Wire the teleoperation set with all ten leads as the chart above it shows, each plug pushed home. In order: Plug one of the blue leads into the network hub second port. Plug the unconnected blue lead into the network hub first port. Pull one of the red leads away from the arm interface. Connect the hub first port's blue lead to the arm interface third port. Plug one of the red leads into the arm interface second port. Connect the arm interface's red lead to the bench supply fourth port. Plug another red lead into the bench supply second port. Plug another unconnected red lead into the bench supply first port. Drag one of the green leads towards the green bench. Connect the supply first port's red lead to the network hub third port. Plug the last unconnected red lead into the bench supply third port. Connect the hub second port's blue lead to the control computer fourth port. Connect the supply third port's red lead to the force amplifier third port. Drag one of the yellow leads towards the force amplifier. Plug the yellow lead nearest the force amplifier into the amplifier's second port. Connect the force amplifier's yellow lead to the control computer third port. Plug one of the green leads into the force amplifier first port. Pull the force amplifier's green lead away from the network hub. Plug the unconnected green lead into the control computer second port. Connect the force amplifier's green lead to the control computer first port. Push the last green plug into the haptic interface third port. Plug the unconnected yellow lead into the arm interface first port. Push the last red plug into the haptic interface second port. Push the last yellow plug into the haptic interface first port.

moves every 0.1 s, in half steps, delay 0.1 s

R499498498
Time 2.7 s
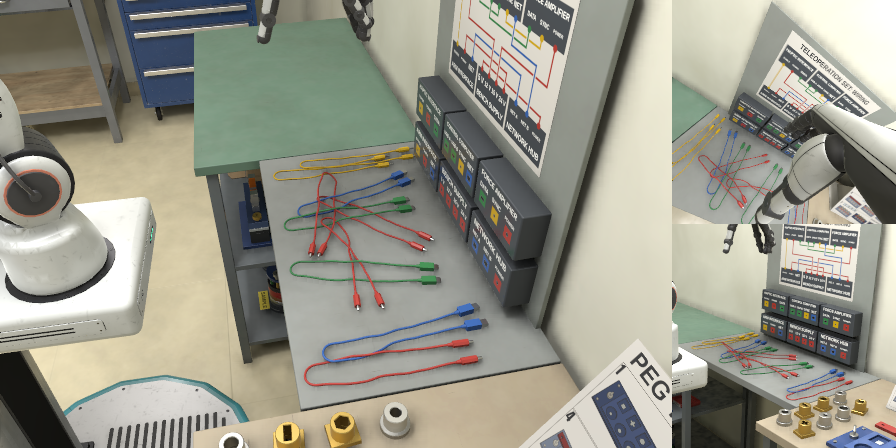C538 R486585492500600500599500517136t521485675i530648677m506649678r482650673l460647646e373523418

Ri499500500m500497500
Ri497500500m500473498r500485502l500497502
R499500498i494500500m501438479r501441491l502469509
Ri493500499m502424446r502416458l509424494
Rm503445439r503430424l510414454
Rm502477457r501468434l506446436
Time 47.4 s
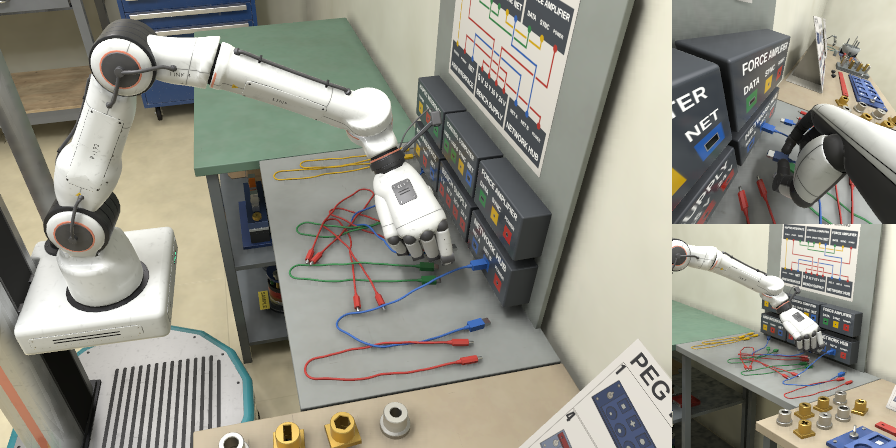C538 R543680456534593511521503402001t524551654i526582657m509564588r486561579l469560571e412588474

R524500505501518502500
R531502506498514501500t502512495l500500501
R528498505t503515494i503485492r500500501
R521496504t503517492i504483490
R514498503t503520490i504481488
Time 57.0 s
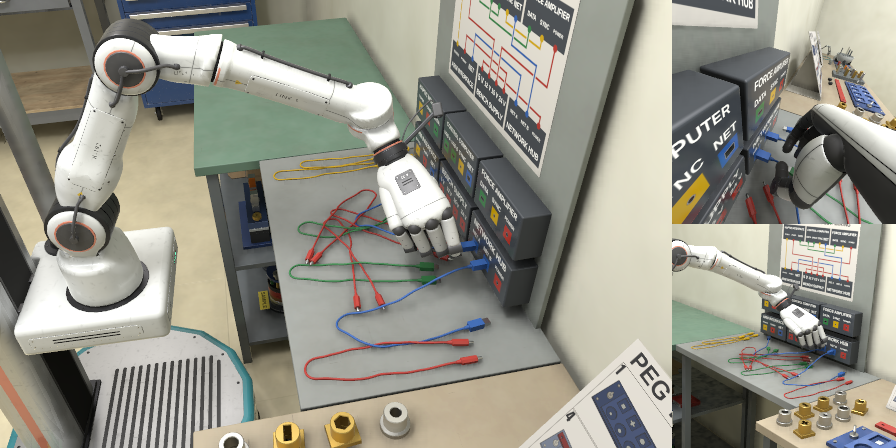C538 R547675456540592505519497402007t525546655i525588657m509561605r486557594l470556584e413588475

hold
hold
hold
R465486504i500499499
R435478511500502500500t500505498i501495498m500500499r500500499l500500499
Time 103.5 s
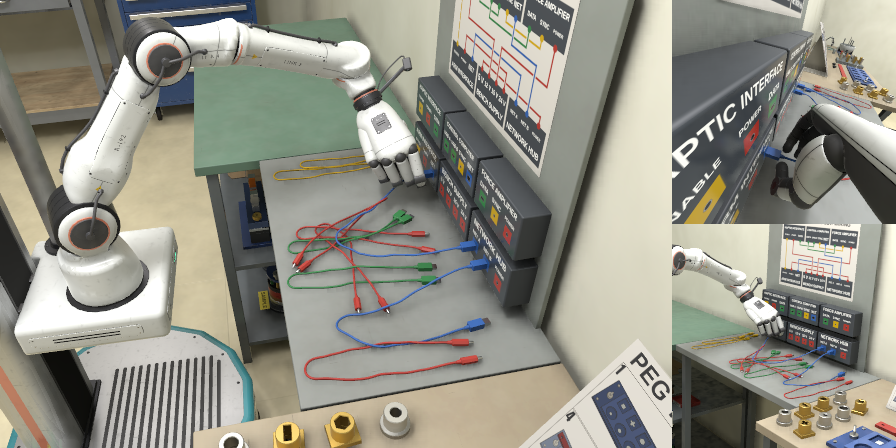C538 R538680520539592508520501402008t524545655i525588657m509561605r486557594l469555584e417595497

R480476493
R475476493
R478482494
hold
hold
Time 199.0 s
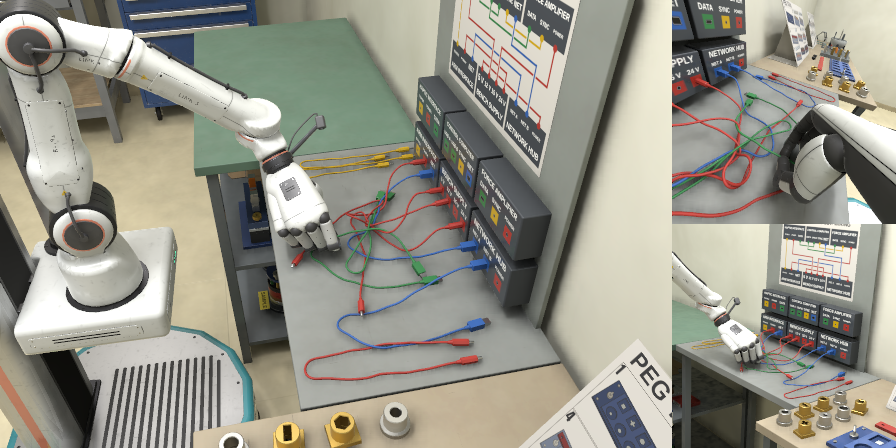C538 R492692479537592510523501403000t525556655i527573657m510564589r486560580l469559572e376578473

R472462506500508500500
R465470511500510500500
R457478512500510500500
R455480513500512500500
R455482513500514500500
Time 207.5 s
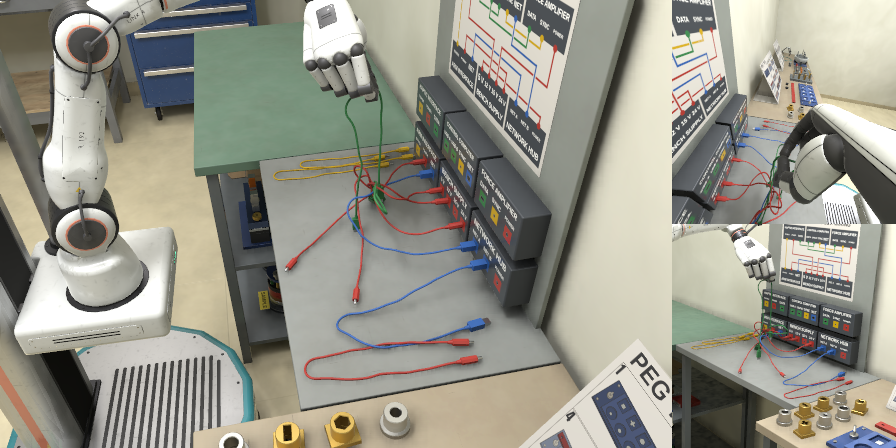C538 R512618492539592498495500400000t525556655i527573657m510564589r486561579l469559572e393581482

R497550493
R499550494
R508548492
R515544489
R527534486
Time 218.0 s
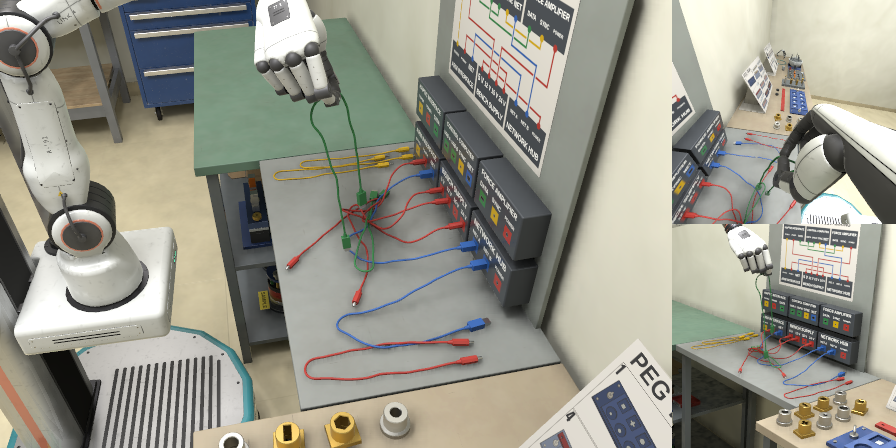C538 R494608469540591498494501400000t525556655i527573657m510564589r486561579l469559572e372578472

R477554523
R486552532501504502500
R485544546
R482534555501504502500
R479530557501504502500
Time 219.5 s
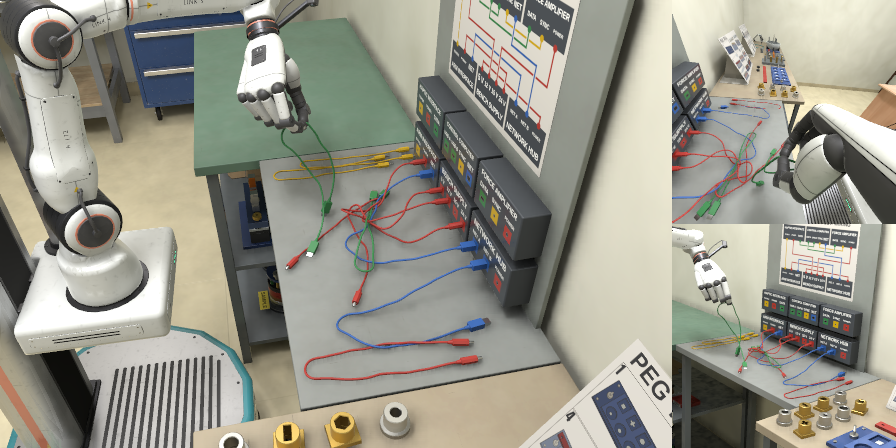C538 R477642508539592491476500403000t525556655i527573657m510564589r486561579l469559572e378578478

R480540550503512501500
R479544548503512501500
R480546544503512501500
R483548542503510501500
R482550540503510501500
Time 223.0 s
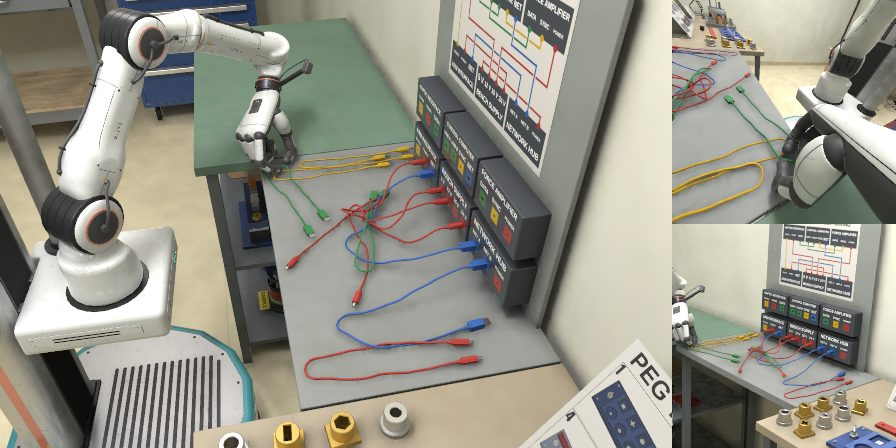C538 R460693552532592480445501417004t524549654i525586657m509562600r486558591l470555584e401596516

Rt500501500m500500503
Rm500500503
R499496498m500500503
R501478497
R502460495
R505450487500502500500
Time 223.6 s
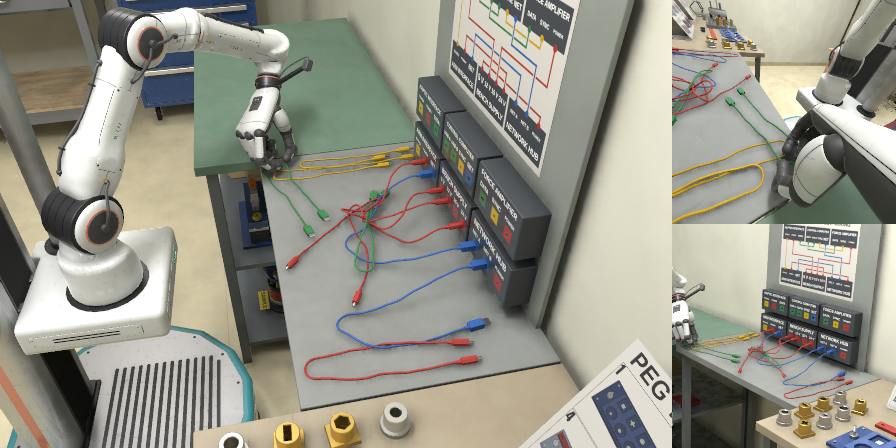C538 R460690552532592480445501416002t524549654i526585657m509562605r486557593l470555584e401595515

R510452478
R515450465500504500500
R518446455500506500500
R519448453497508499500
R517454458497506499500
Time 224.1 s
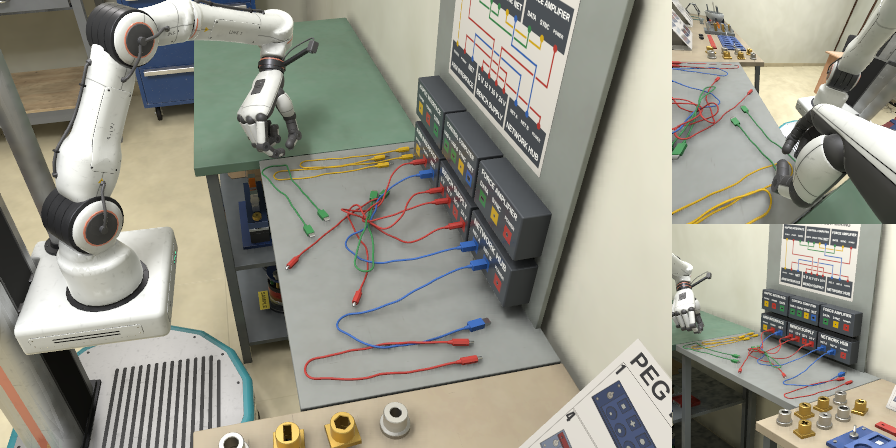C538 R464676543531593479442501418002t524549654i526585657m509562605r486557593l470555584e399591508

R511472476
R502490490
R499500498497502499500
hold
hold
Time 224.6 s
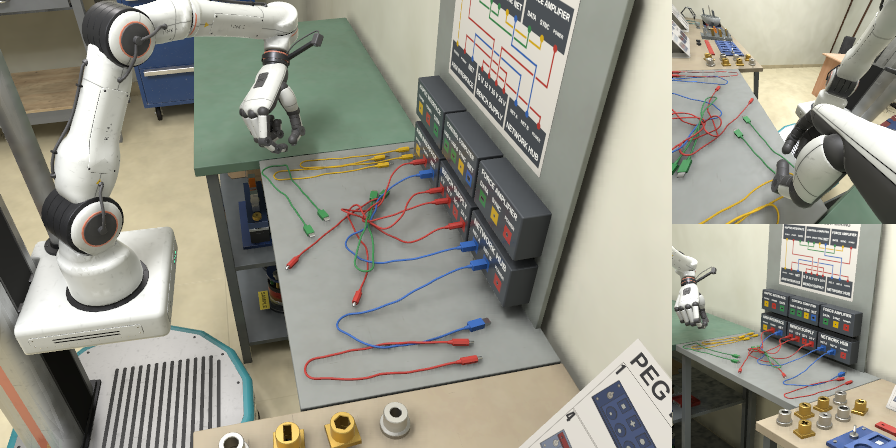C538 R466671539531592478441501420002t524549654i526585657m509562605r486557593l470555584e399589505

R515500463500512500500t500498500i500501500
R532502427500522500500
R543502407500528500500
R543502403500530500500
R544504400500530500500
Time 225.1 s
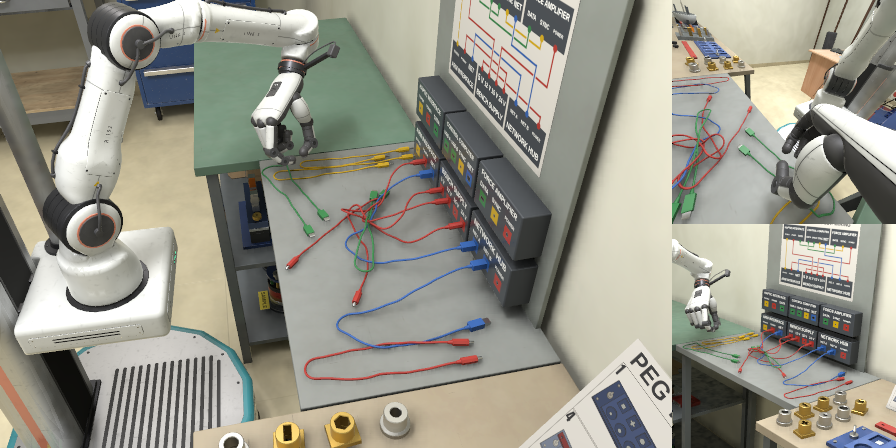C538 R474672524527592473428501431005t524548654i526586657m509562605r486557593l470555584e402589501

R542504401500530500500
R543502403498530501500
R543502403497530499500
R543502403497530499500
R544502400497530499500
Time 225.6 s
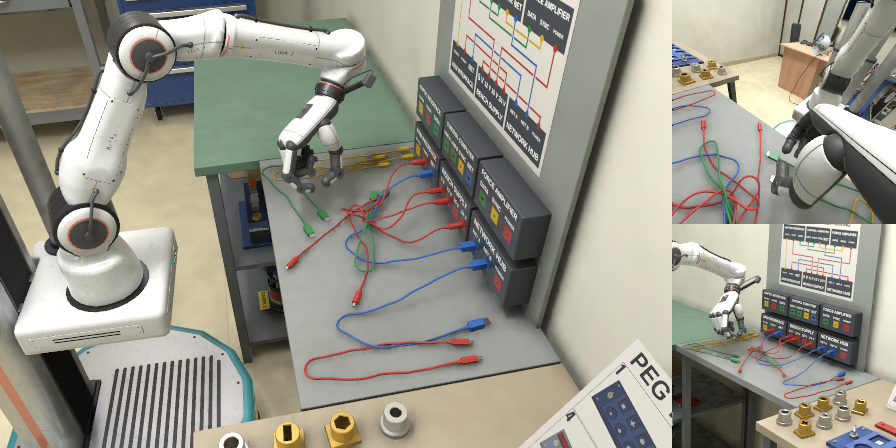C538 R486673497517593466411500455005t524548655i526586657m509562605r486557593l470555584e412591493

R545504402499528498500
R543504403499528498500
R543502403497530499500
R544502400497530499500
R544504400499528498500
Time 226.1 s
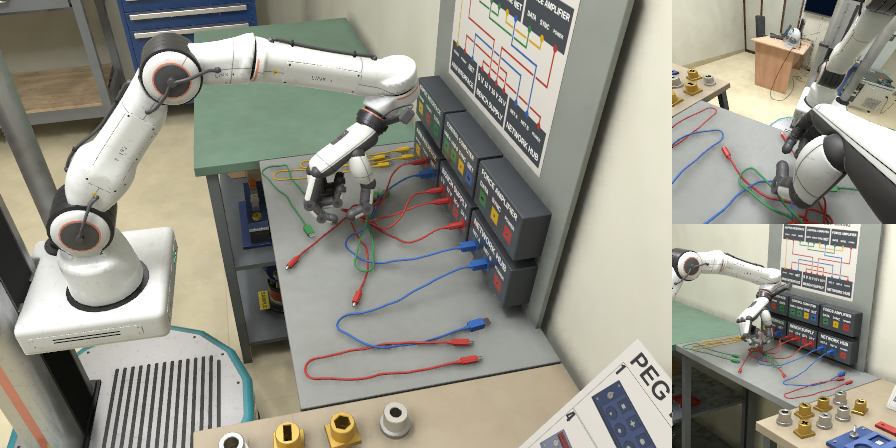C538 R498674470506592462401500483005t524548654i526586657m509562605r486557593l470555584e425598484

R541506408499526498500
R532524427497522499500
R520540455497514499500
R510530478
hold
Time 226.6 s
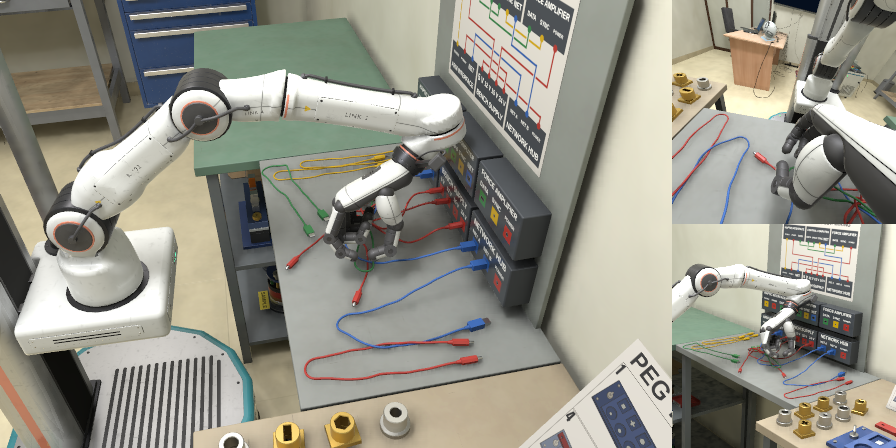C538 R507681451498592462400499504005t524548655i526586657m509562605r486557593l470555584e439609474

hold
hold
hold
hold
hold
R498498501
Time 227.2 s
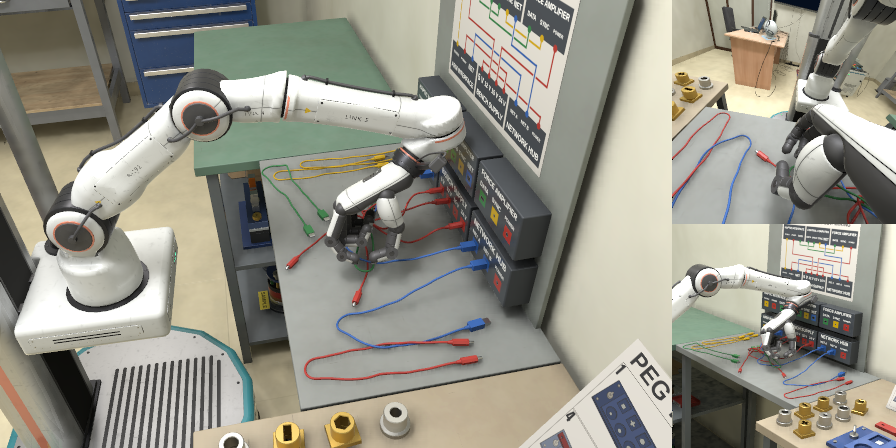C538 R507681451499592461400500503005t524548655i526586657m509562605r486557593l470555584e439610474

hold
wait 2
R491512478500502500500
R483526455500504500500
R482532449502506499500
R485530461
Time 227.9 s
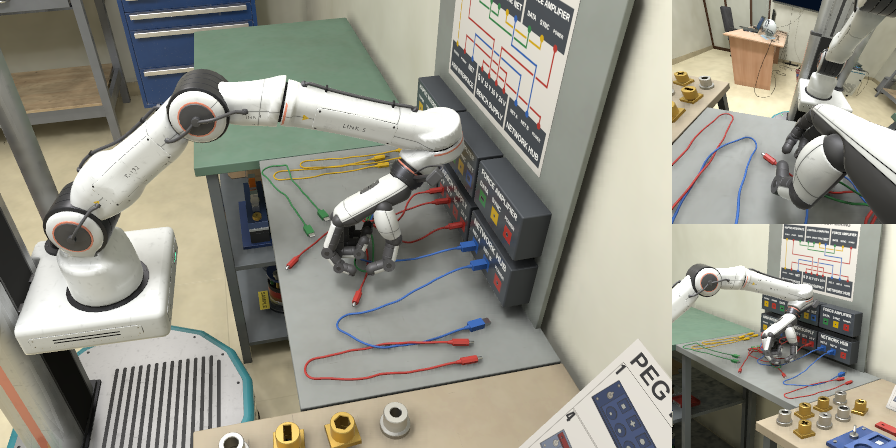C538 R505685444498592461400500505005t524548655i526586657m509562605r486557593l470555584e439609472

R492530477500502500500
R497530493
R497526499
R498520501
R498510501
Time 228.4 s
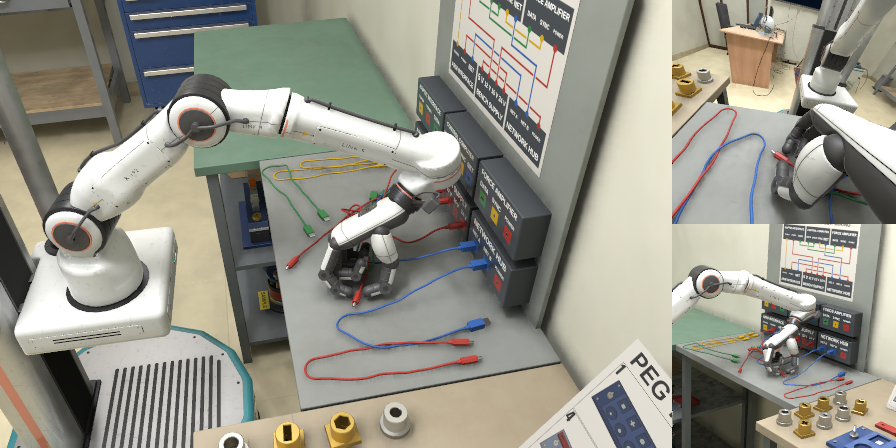C538 R504693440497592461400500507005t524548655i526586657m509562605r486557593l470555584e439610469

hold
hold
R497502499t499505501i500496501
R497504499
Ri500495500
Rt500499500i500499500
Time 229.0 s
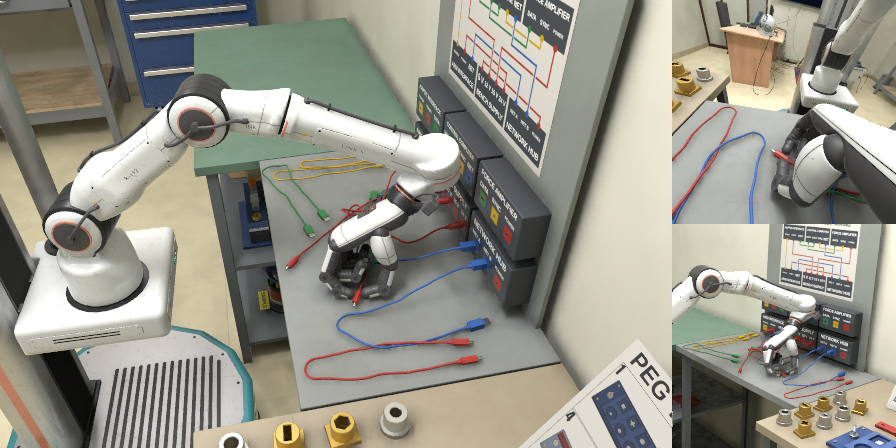C538 R504694440498592461400500507000t525551654i526582657m509562605r486557593l470555584e439610469

Rt500503498i501495498m500500498r500500498l500500498
Rt501508496i502491495m500499495r500500496l501500496
Rt501512495i502488494r500500496
Ri502490494m500500495r500500496l501501496
Rt501512496i502489495m500500495r500500496l501501496
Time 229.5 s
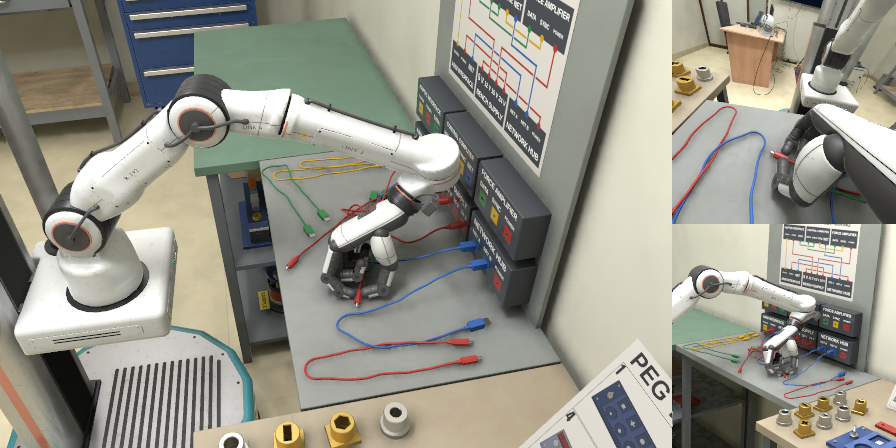C538 R504694440498592461400500507000t525552653i527579655m509561601r486557590l470555581e439610469

Rr500501496
R498500501t502514494i502487493m500500496r500501496l500501497
R498488501t502522489i503479487m500500496r499501496l500501497
R497474499t503523488m500500496r499501496l500501497
R497466497500498500500t504522489m500501496l500501497
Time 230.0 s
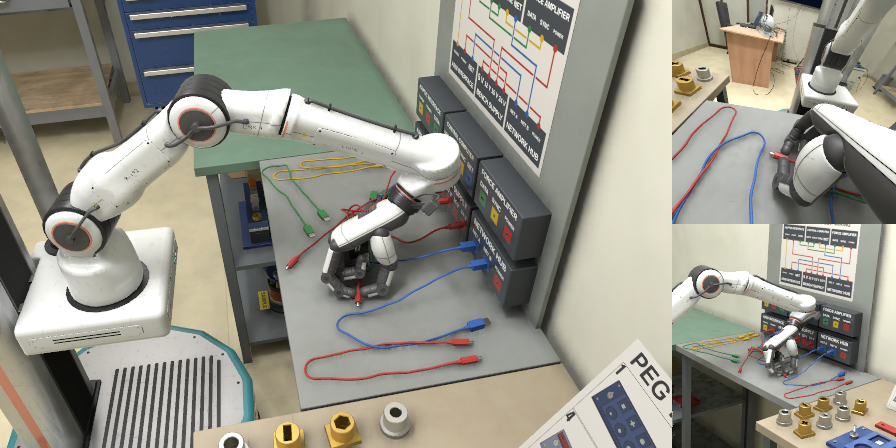C538 R504693440497592462400500507000t524553654i527579656m509561594r486558584l470557576e439610469

R497468497500492500500t503517491i502483490m500501496r500501497l500501497
R495474498499482498500t502513494i501487493m500501496r500501497l500501497
R494478496499472498500t502510495i500490495m500502497r500502498l500501498
R493474494501466497500t502511494i499489494m500502499l500501499
R493470494501464497500t503514493i502486492r499502500l500501500
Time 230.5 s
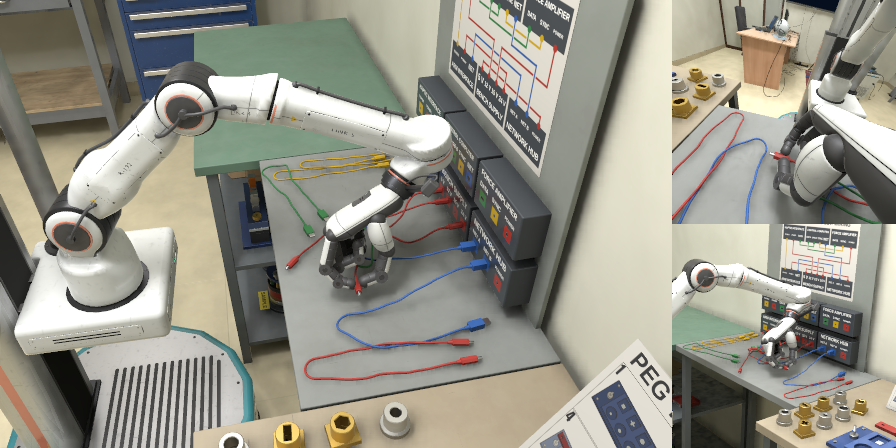C538 R504686439504592462400501493000t523554654i526579656m509563588r486559579l469559571e434604471

R491466495499466498500t503516492i503484491m500500501
R493466494499466498500t504519490i504482489l501500501
R497468493499466498500t504521489i504480488m500500501
R501470491500466500500t504523487i505478486
R507474491502468499500
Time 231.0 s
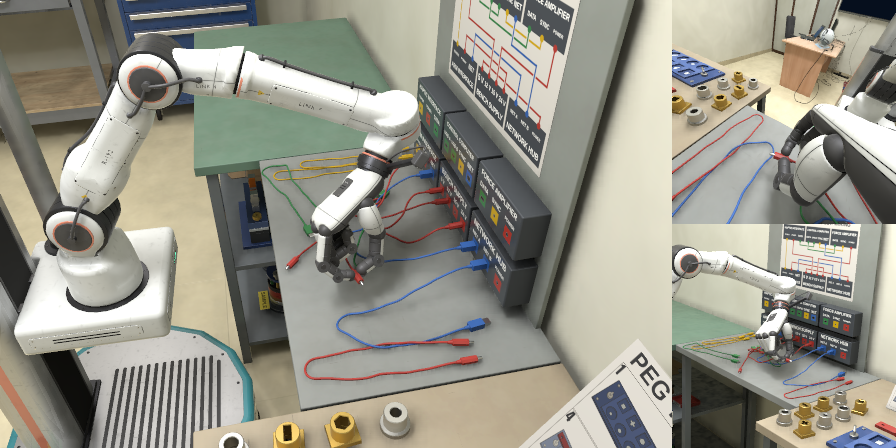C538 R503678438518592466408504460000t523554654i526579656m509564588r485561579l469560572e420593473

R512478488501468497500
R513484490499468498500
R514488492501468497500
R516492491502468499500
R518494490502466499500
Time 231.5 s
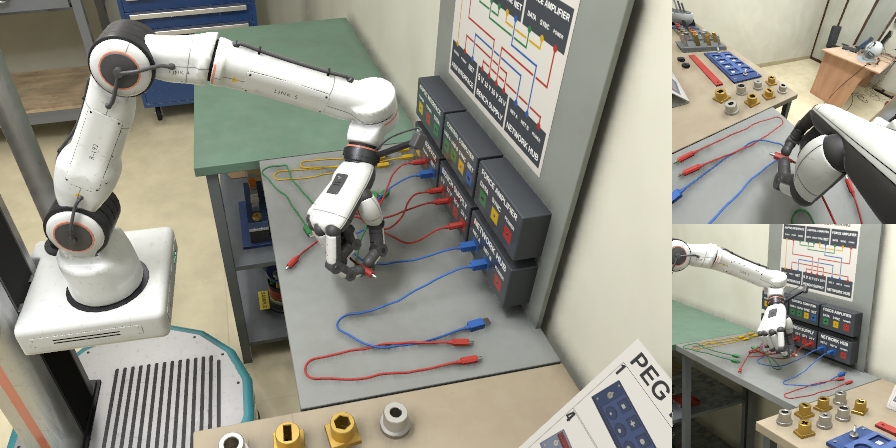C538 R508673436529592475426505433000t523554654i526579656m509564589r485561579l469560572e411587473

R526496489501466497500
R532496488501466497500
R536496489502464499500
R538496488504464498500
R538498486503466497500
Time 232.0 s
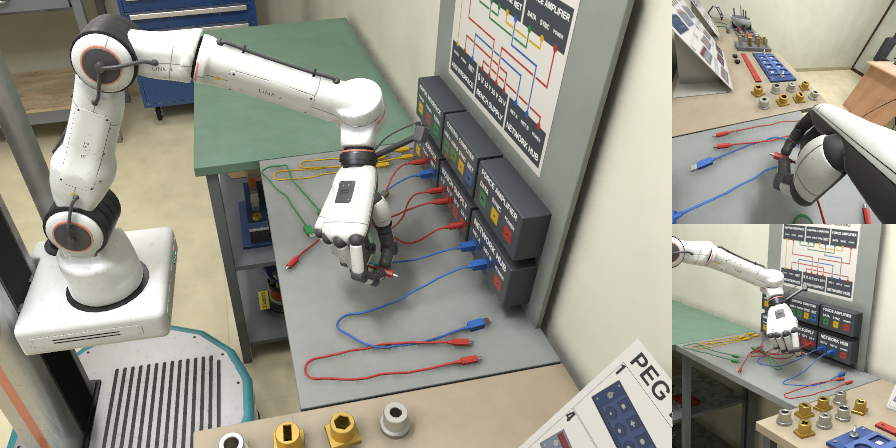C538 R516672434536593487451507413000t523554654i526579656m509564589r485561579l469560572e406585471

R538498486501466497500
R538498486501466497500
R538496486503466497500
R538496486503464497500
R536496487503464497500
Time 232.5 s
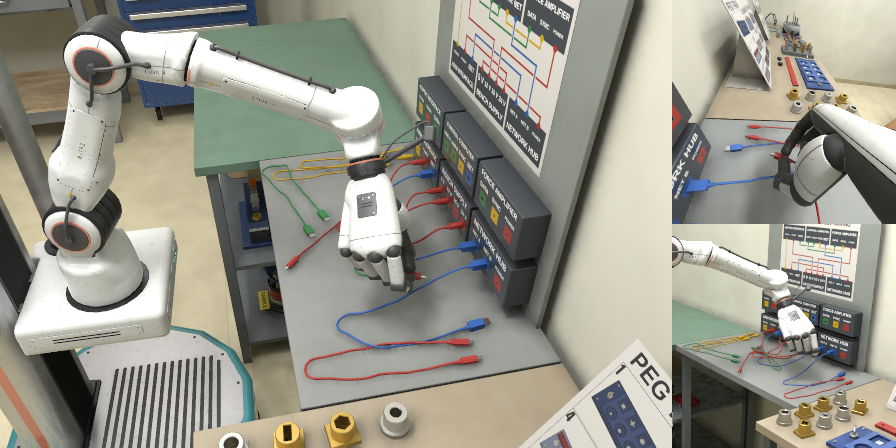C538 R527673431538593502482509402000t523554654i526579656m509564589r485561579l469560572e405584469

R529498487503466497500
R527500491503468497500
R536508493501476497500
R553518497501486497500
R559532501
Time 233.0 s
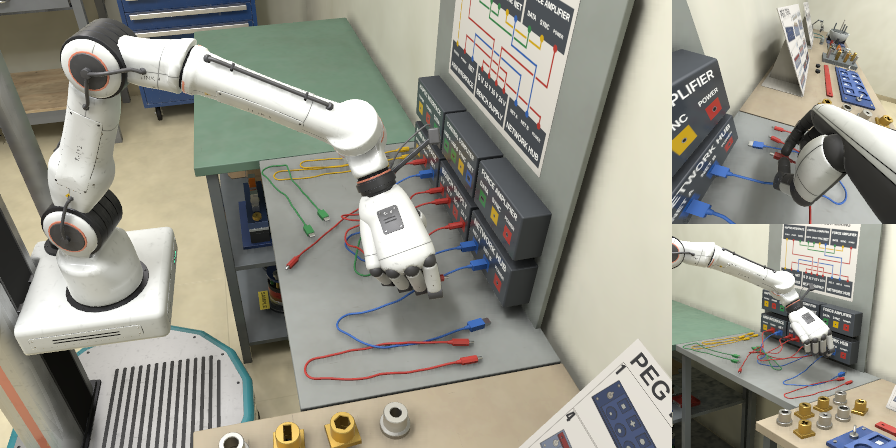C538 R537673429536592515513511401000t523554654i526579656m509564589r485561579l469560572e407585466

R553536506
R531524506
R510506502
hold
R498496501499500498500t503519490i504481488m500500499r500501499
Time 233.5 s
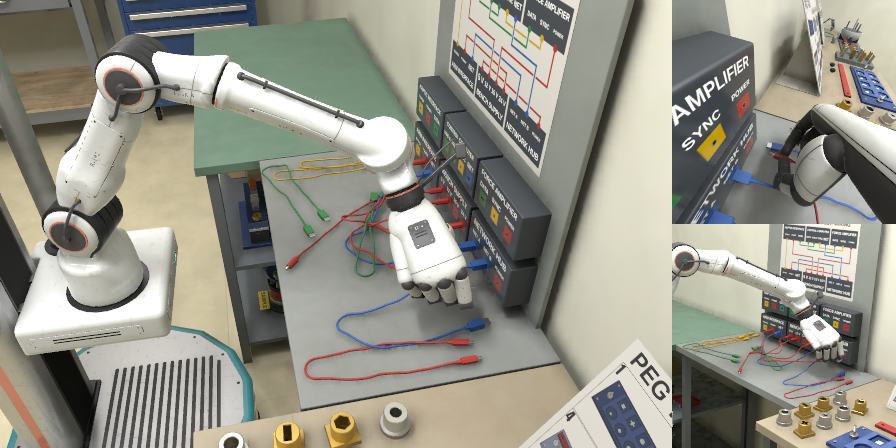C538 R548680430536592517515512402000t523554654i526579656m509564589r485561579l469560572e417591465

Rt502515492i503484491m500501498r500502498l500501498
Rt501511495i502488494
Rt501510495i502489494r500500499l500500499
Rm500499501l501499501
hold
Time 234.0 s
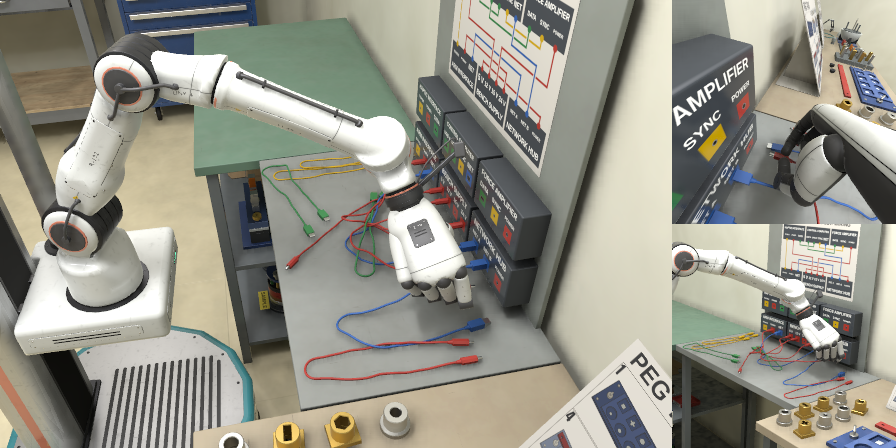C538 R548680431537592516515511402000t523554654i526579656m509565587r486562578l468561570e417591465

hold
hold
R516496502
R535494505499498503500
R538496508m500500501r500500501l501500501
R529498507500500500500t502512494i503487493
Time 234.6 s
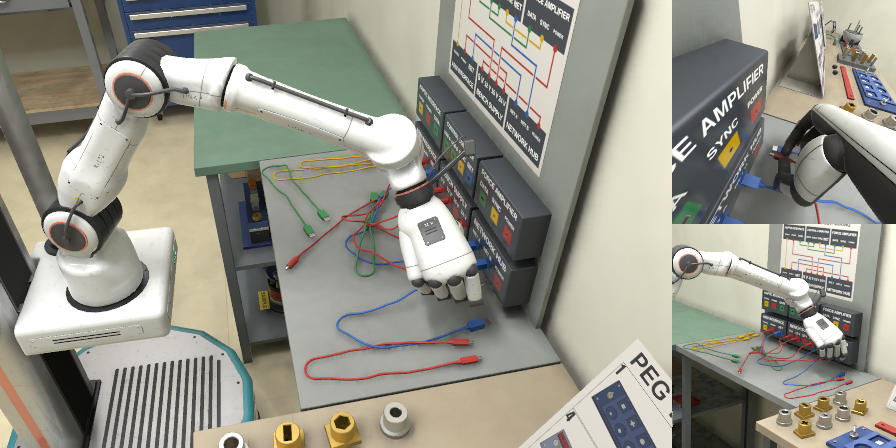C538 R553680431535592516516511402000t523554654i526579656m509564588r486562578l468560571e420593465

R519498505t502515493i503485491
R512498502t502517491i503483489
Ri503483490
R500498500t502514493i502485492r500500499
Rt502510495i497491495m500500499
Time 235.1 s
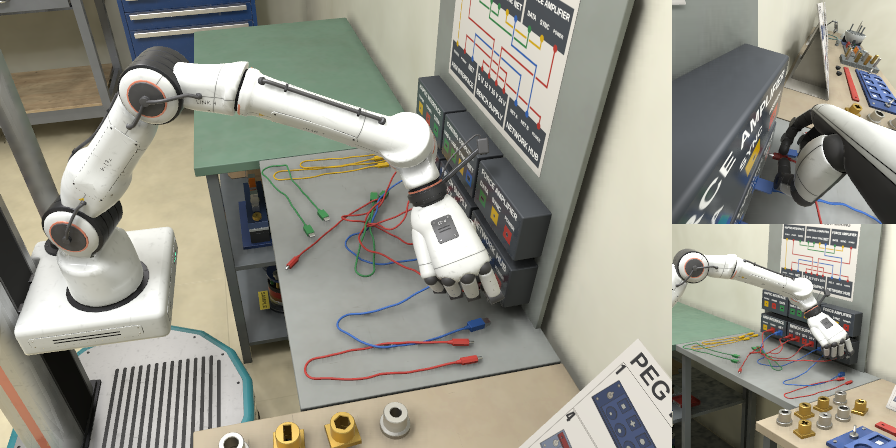C538 R558680432535592516516511402000t522554654i530578656m509564589r486562579l469560572e425596465

R498498501
hold
Ri501490494m500500501
R503496501
R507496501
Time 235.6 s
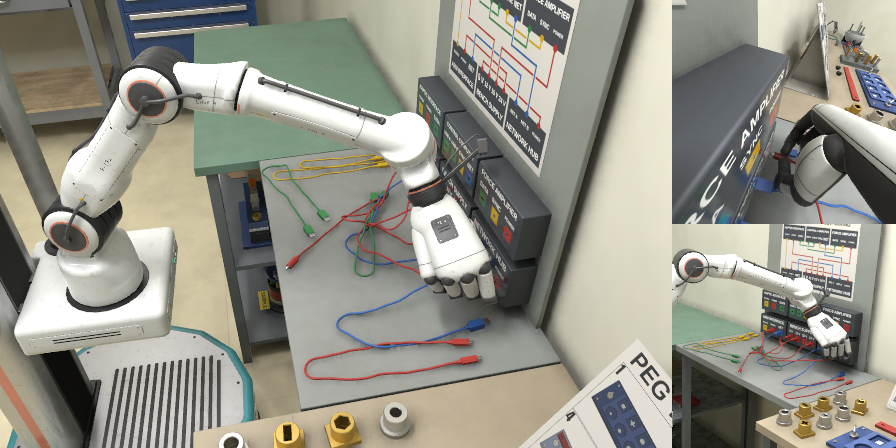C538 R558680432536592516516511402000t523554654i527579656m509564588r486561579l469560572e424596465

R509498501
R507498501t503511494i502489493r499500500
R505496502t503514493i502486492
Rt504516492i503484491
Rt504519490i503482489
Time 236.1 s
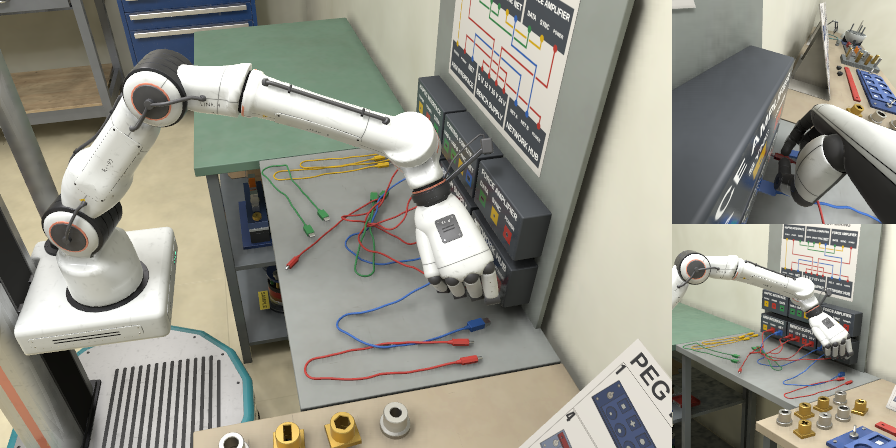C538 R559680432535592516516511402000t522554654i526579656m509564589r485561579l469560572e426597465

Rt504520489i503479487
Rt505522487i498477484
hold
R501496502499500498500
R503496503
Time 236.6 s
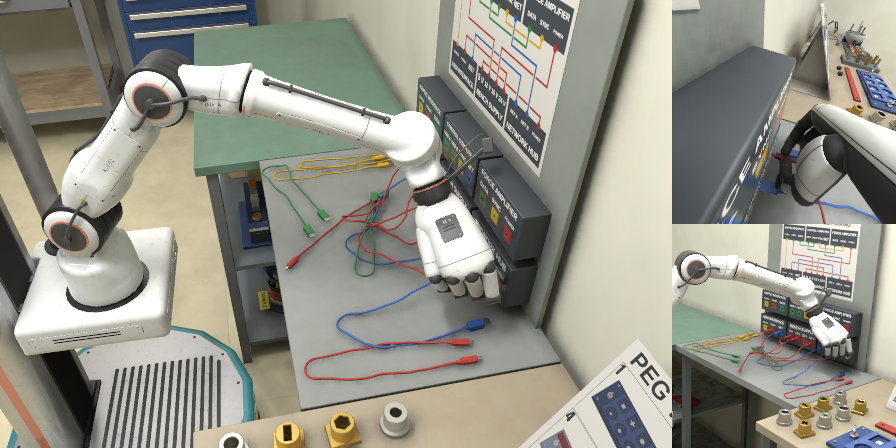C538 R559680433535592516516511402000t521555654i526579657m509564589r485561579l469560572e426597465

R508496503501502497500
R511496504
R513496505
R515496504499500498500
R515496504
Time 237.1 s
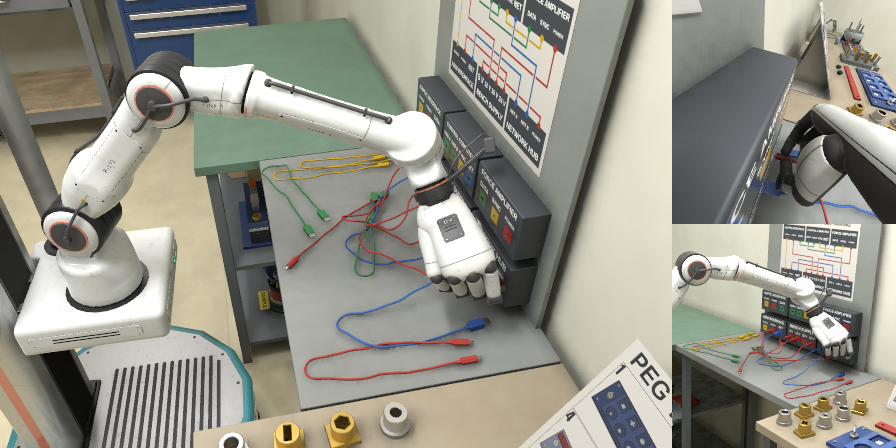C538 R561680433537592516514512402000t520555653i526579657m509564589r485561579l469560572e427598465

R515496504
hold
R508496503
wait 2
Rt505515493i503484491
Rt501504498i500496498
Rt500499500i500501500l500500501
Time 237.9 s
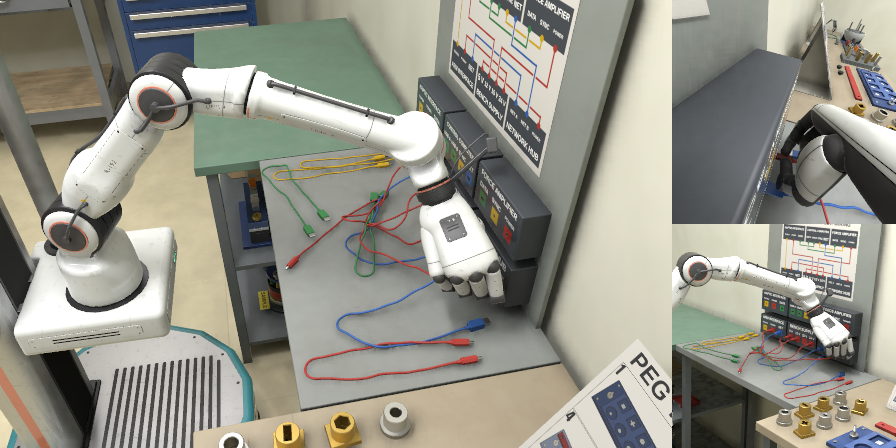C538 R562680433537591516514512402000t519555654i526579657m509564589r485561579l469560572e428599465

R506498504t500498500i500501500l500500501
Rt501497500i500502500l501500500
Rt500497500i500502500l501500500
Rt502495500i500506499m500499504r500499502l501499502
Rt503495501i499506499m500499508r500500505l502496504
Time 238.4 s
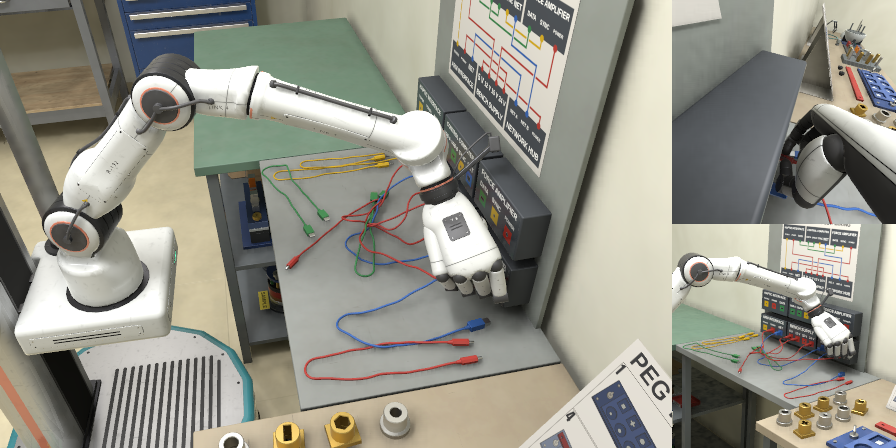C538 R563680434537591516514511402000t519552653i526582657m509564589r485561579l468560572e429599465

Rt504496501i499504500m500499508r500498505l501498506
Rt503499501i499500500m500500509r501497509l501497505
Rm500499507l501499507
R497496499i500498500m500498506r500499506
R496496500t501500500m499500503l500501504
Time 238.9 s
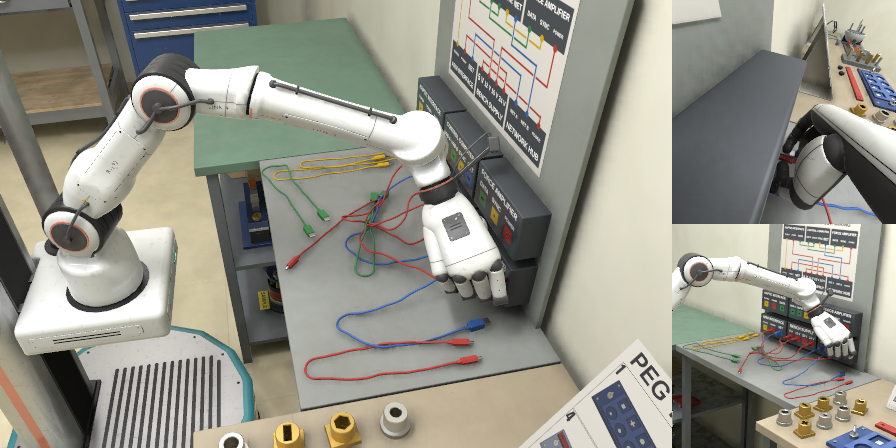C538 R563680434537591516514511402006t523547655i525587657m509563600r486558588l469556579e428599465

R496498500m499500502r500500503l500500502
R493498499r500499502
R490494498
R483488496
R469484494m500501501
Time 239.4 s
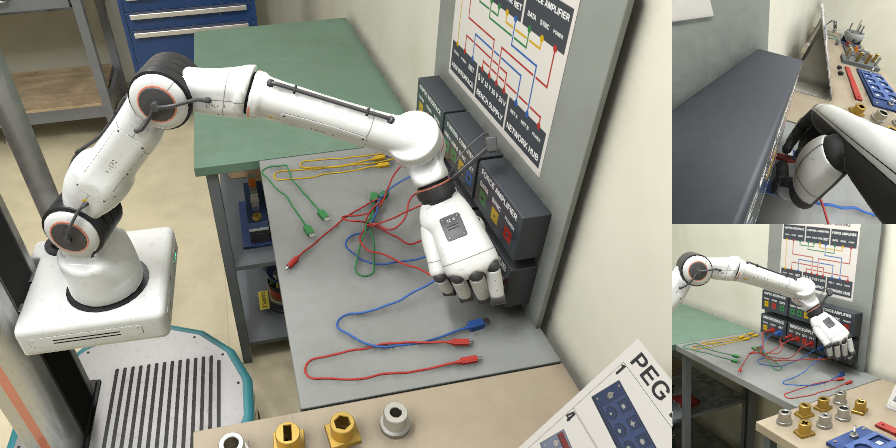C538 R562679433537591516514511402005t524547655i525586657m509561604r486557594l469555584e427598465

R457484492
R456482493
R463484494
R479490496
hold
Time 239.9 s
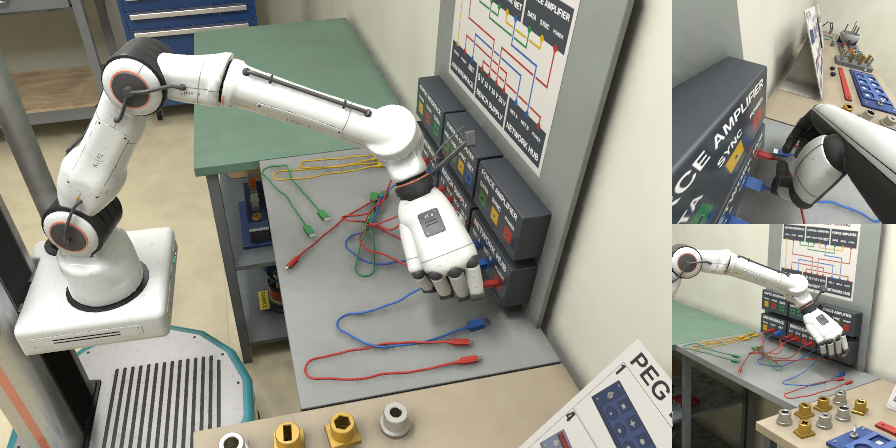C538 R552675431538591516514511402005t524547655i525586657m509562605r486557594l469555584e418592465

hold
hold
R472486490
R449476478500502500500
R457478475497512499500i501499500
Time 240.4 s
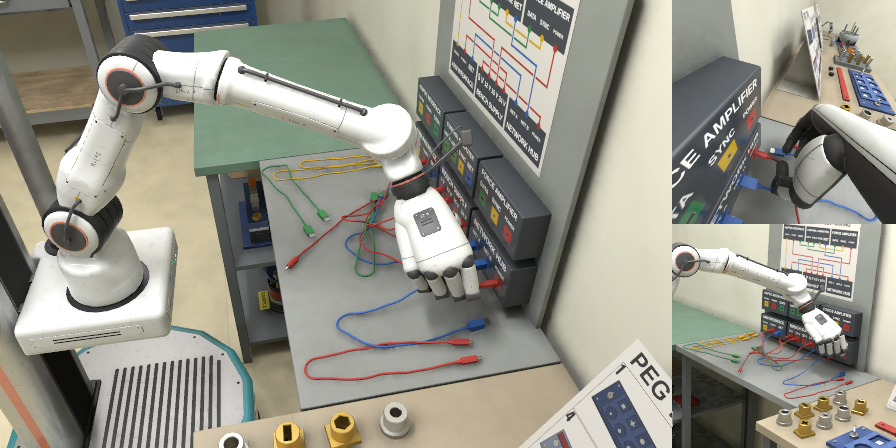C538 R549675430537592516514511402005t524547655i525586657m509562605r486557594l469555584e416590465

R477492477494522501500
R486500473492528501500
R485500465492530501500i499500500
R483500461492530501500
R485500461492530501500
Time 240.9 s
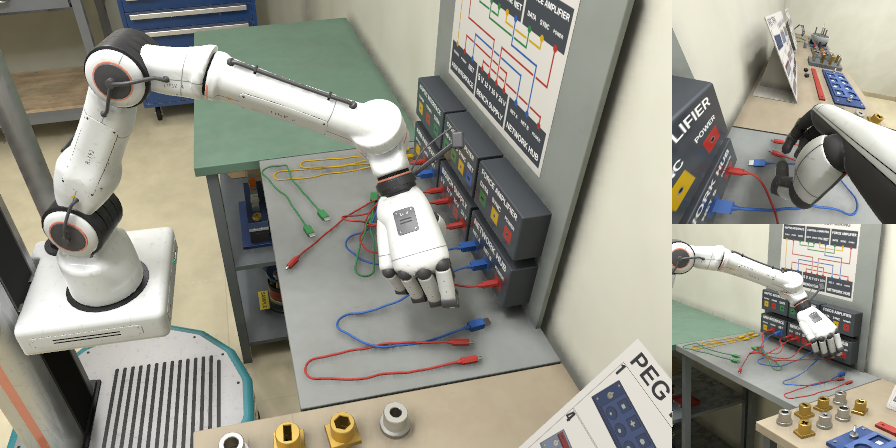C538 R542672422539592504495506400005t524547655i526586657m509562605r486557594l469555584e414589465

R488504466492530501500
R488514472494526501500
R492538482496516502500
R493556488
R496540495
